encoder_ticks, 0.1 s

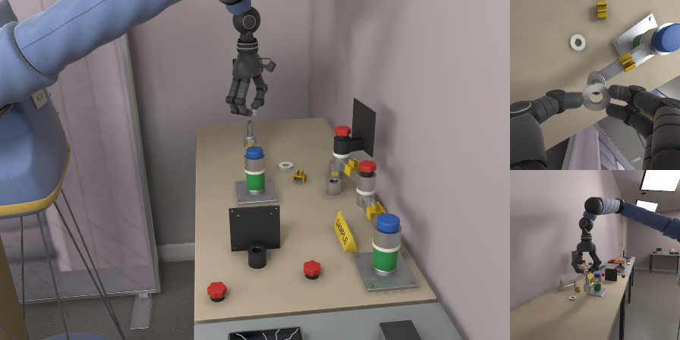R joints 119 9 -111 102 -70 25 -46, 698 101 182, -1 -2 -100, -68 -73 2, 33, tips 0 -28 158, 15 27 160, -15 27 160. Torso joints 651. Base. Camera 447 -1354 712, 16 88 -44, 98 -19 -3
3398,2151,783,3204,1253,2327,1530,33,0,-28,158,15,27,160,-15,27,160,651,0,0,2048

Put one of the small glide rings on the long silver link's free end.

3394,2152,783,3207,1257,2320,1533,18,0,-21,155,15,21,158,-15,21,158,651,0,0,2048
